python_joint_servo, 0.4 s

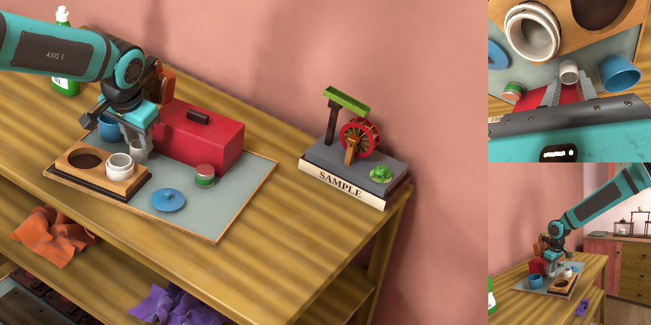R joints 1 11 110 0 42 0, 784 -19 51, 29 -1 -96, 2 100 -1, 35. Camera -206 -829 1032, 68 39 -62, 56 -83 9
arm.servo_j([0.025, 0.195, 1.911, -0.007, 0.733, 0.001])
arm.gripper.move(0.035)

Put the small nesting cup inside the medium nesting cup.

arm.servo_j([0.029, 0.140, 1.877, -0.007, 0.822, 0.000])
arm.gripper.move(0.031)
